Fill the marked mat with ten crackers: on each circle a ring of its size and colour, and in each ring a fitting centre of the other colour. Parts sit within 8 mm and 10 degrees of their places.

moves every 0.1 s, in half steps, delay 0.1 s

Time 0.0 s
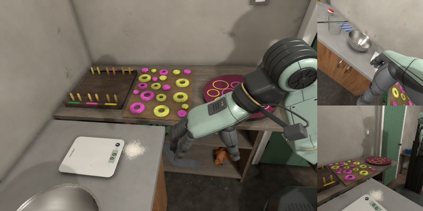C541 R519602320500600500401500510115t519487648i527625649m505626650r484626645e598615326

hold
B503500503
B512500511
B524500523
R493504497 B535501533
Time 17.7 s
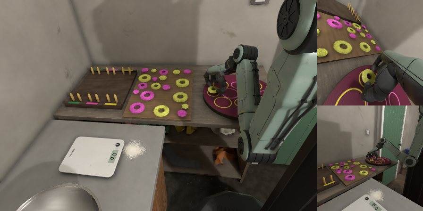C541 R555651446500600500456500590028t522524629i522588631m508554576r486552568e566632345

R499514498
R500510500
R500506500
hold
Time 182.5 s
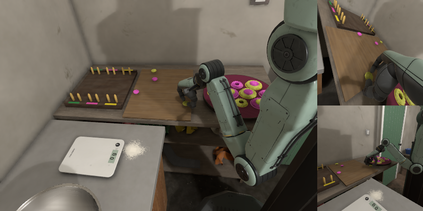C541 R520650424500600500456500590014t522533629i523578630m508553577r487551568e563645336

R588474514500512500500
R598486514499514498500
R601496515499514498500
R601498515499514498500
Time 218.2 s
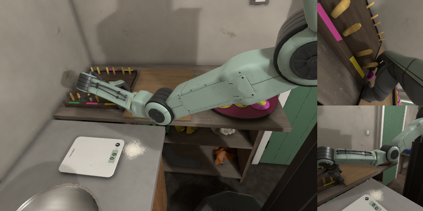C541 R446657439549587494511500599026t522525629i522587630m508553589r487548580e494607371

Rt500509500i501492500
Rt500511499i501490500
Ri500495500
Rt500496499i500500499
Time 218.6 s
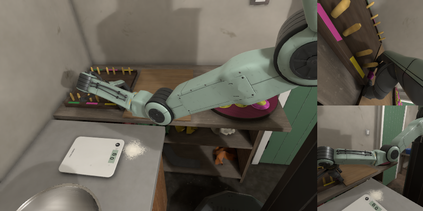C541 R446657439549587494511500599015t522532629i523580631m508553589r487548580e494607371

Rt500496499i500497498m500500498r500500498
Rt501498499i501496498m500500496r500500496
Rt500501499
Rt500504499i500496499m500500496r500500496
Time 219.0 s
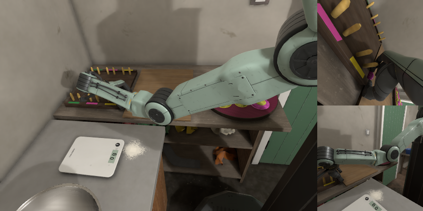C541 R446657439549587494511500599017t522530628i523578630m508553587r487548578e494607371

Rm500500496r500500497
Ri501496499m500500496r500500497
Rt500503500i501495499m500500496r500501497
Rm500500496r500501497
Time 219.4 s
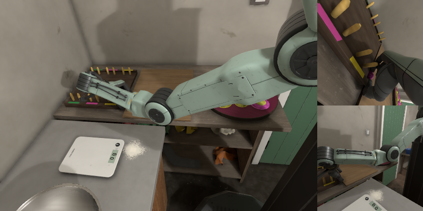C541 R446657439549587494511500599014t522532628i523578630m508553582r487548573e494607371

R500498500t500502499r500501497
R500496500m500500497r500501497
R500492500
R500486500t500503499i501494498m500501498r500501498
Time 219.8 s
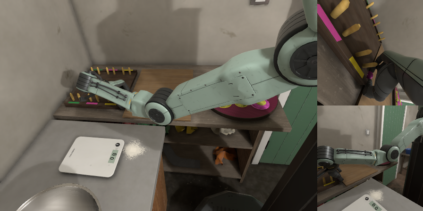C541 R446657439549587494511500599013t522533629i524577630m508553578r486550569e494607371

R502482499
R506480498
R514482500
R523484498
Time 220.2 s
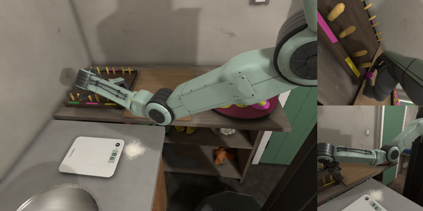C541 R447653439549587494511500599014t523533629i524577631m508554576r486551568e495608371

R529490496
R529494496
R519498499
hold
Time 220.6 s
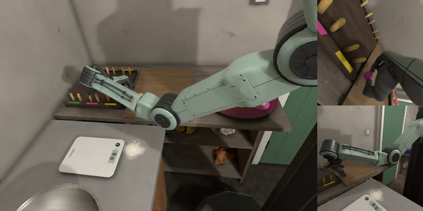C541 R453651439549587494511500599014t523533629i524577631m508554576r486551568e499613370

hold
hold
R507500500501500504500
R517500500501500512500
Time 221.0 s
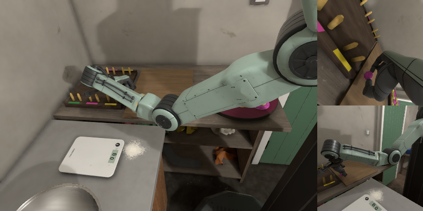C541 R453651439549587494511500599014t523533629i524577631m508554576r486551568e499613370

R530502501503500518500
R537502501503500522500
R544504501502500528500
R550504501502500530500
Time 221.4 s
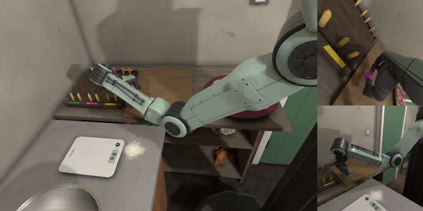C541 R459651439538593496511500599014t523533629i524577631m508554576r486551568e508621367

R553504502502502530500
R553504502505502531500
R553504502505500531500
R552506500503500532500
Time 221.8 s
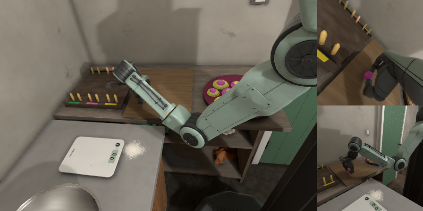C541 R469652439514599498512500599014t523533629i524577631m508554576r486551568e524632363

R552506500503500532500
R553506502503500532500
R553506502503500532500
R552508500503500532500
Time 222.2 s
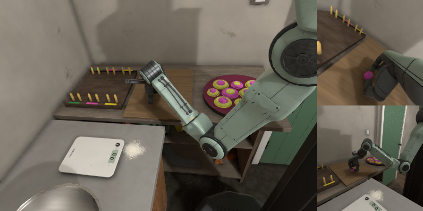C541 R480653440489599501511500599014t523533629i524577631m508554576r486551568e540640356

R552508500505500531500
R550506501505502531500
R550508501503502532500
R550508501503500532500
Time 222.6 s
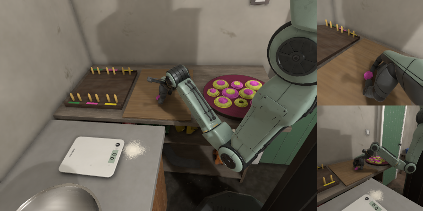C541 R490654440465594504511500599014t523533629i524577631m508554576r486551568e555644346

R542506500504500527500
R534504500503502522500
R524504500503502515500
R517504500502500510500
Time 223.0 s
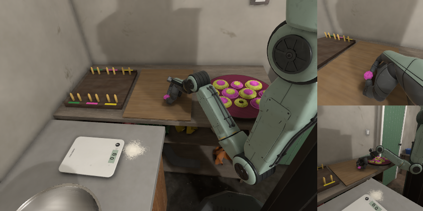C541 R498655440446584506511500599014t523533629i524577631m508554576r486551568e563645336

R508506501
R503508500
R500508500
hold
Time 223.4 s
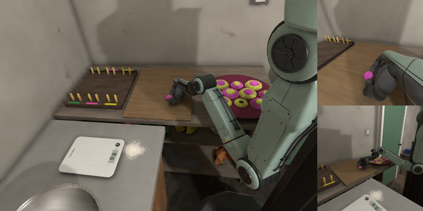C541 R501656440442581507511500599014t523533629i524577631m508554576r486551568e565645333

hold
hold
R499502498
R499504498
R500504500
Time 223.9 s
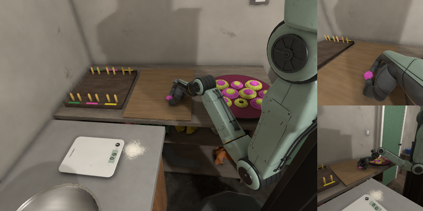C541 R501657440442581507511500599014t523533629i524577631m508554576r486551568e565645332

hold
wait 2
Rt500502499i500497499
Rt501500500i500499500
Rt500499500i500501500
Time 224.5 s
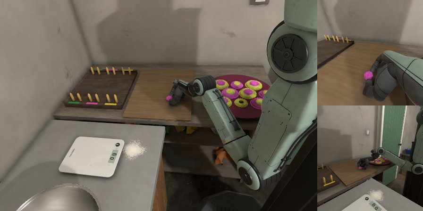C541 R501658440442581507511500599014t523533629i524577631m508554576r486551568e565645332

hold
Rt499498500i500501500
Ri500501500
Rt500494501i500505499m500500501r500500501
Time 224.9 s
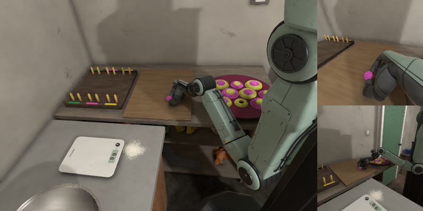C541 R501658440442581507511500599016t523531629i523578631m508554576r486551568e565645332

Rt500493500i499509499m500499506r500498506
Rt500495499m500500507r500499506
Rt500499499i499504500m500500507r500499507
Rm500500507r500499506
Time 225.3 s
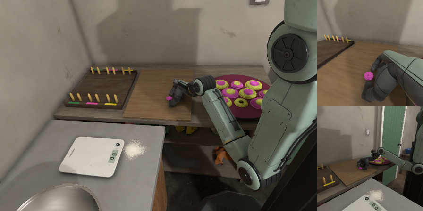C541 R501658440442581507511500599026t522525629i523586630m508553581r487549572e565645332

Rm500499506r500499505
R500496500499500496500
R500492500499500488500m500500502r500500502
R497488500498500480500
